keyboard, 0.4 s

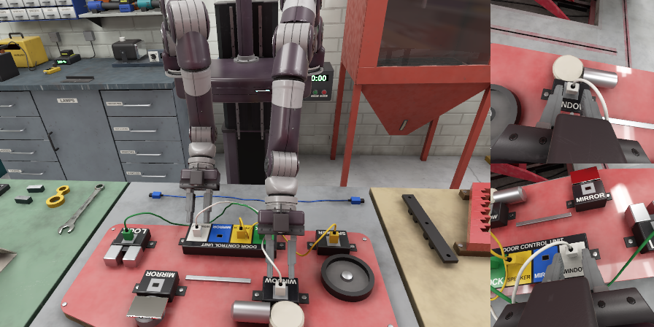R -143 530 605, -6 72 -69, -100 0 9, 32. L 48 529 432, -7 71 -70, -99 1 10, 32. Base. Camera 618, -2 52 85, 100 5 0

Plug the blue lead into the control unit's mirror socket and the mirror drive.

R> a8 r46 w25 i6 q6 j6 L> d15 r46 w32 i6 e6 l7
